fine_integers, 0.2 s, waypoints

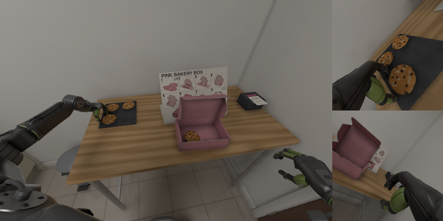R 412 -313 987, 52 13 -85, 82 22 53, 35, tips 15 22 124, 24 72 125, 7 71 125, -10 40 67, -21 39 60. L 506 562 883, -1 -1 -100, -98 -19 1, 58, tips 15 -11 125, 23 -83 126, 6 -84 125, -10 -40 66, -21 -39 60. Base. Head 17 42. Camera 101 26 1429, 71 22 -67, 29 -96 0
41186,-31270,98675,16573,21631,6192,3472,1526,2161,12407,2365,7152,12506,654,7114,12518,-961,4048,6651,-2118,3899,5988,50592,56171,88325,24186,-19910,-7,5772,1497,-1060,12459,2346,-8294,12565,611,-8369,12529,-954,-4035,6590,-2134,-3913,5967,0,0,0,2952,7329

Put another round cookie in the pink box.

41164,-31282,98682,16581,21629,6216,3455,1541,2157,12404,2363,7158,12504,652,7131,12524,-965,4060,6652,-2055,3899,5948,50974,54816,88181,23863,-20352,-118,5761,1511,-1045,12458,2348,-8255,12565,609,-8340,12530,-957,-4040,6653,-2074,-3916,5992,-2,-3,1,2949,7330
